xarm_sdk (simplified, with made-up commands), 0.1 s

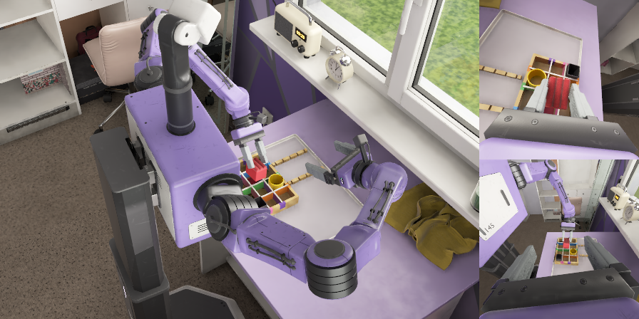R 381 -138 1185, -20 91 -37, 96 26 11, 94. L 357 173 876, 2 -72 -70, -98 -14 12, 43. Base. Camera -276 -964 2276, 31 61 -73, 90 -44 1
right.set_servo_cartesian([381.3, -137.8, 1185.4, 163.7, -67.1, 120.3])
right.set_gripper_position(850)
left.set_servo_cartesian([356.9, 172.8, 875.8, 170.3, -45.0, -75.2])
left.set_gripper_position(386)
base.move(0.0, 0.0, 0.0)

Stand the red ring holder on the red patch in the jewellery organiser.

right.set_servo_cartesian([381.8, -138.6, 1185.0, 163.7, -67.1, 120.3])
left.set_servo_cartesian([358.4, 193.4, 857.6, 169.1, -45.5, -77.3])
left.set_gripper_position(297)
